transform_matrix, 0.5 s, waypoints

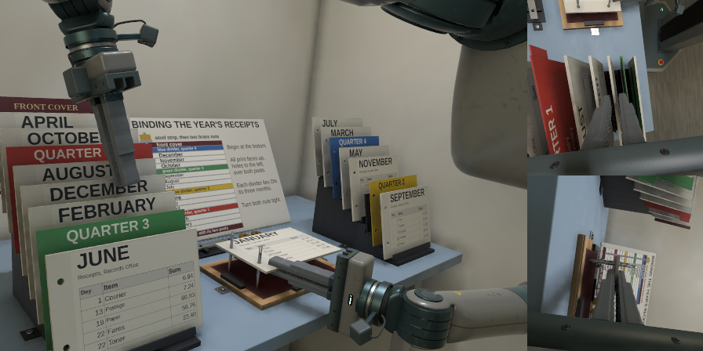R 411 112 57, 93 37 0, 0 0 100, 4. L 450 375 224, -21 -21 -95, -96 -14 25, 14. Base. Camera -177 580 383, 80 -57 -21, -56 -82 10
right matrix: -0.372 0.001 0.928 0.411 0.928 0.000 0.372 0.112 0.000 1.000 -0.001 0.057; gripper: 0.004
left matrix: 0.184 -0.959 -0.215 0.450 -0.968 -0.140 -0.206 0.375 0.168 0.246 -0.955 0.224; gripper: 0.014
base: 0.000 0.000 0.000

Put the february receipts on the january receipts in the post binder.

right matrix: -0.380 -0.011 0.925 0.411 0.925 0.004 0.380 0.111 -0.008 1.000 0.009 0.031; gripper: 0.000
left matrix: 0.191 -0.957 -0.219 0.441 -0.966 -0.144 -0.216 0.373 0.175 0.253 -0.952 0.187
